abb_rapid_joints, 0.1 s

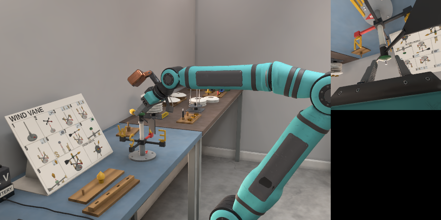R joints 4 -34 129 0 39 0, 475 -31 1007, 73 -5 -68, 7 100 0, 50. Camera -247 1070 1340, 47 -85 -24, -88 -48 -1
MoveAbsJ [4.3,-34.3,128.7,0.2,38.8,-0.3], vmax, fine, tool0;
g_MoveTo 49.9;

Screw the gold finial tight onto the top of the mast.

MoveAbsJ [4.3,-35.2,128.3,0.2,40.1,-0.4], vmax, fine, tool0;
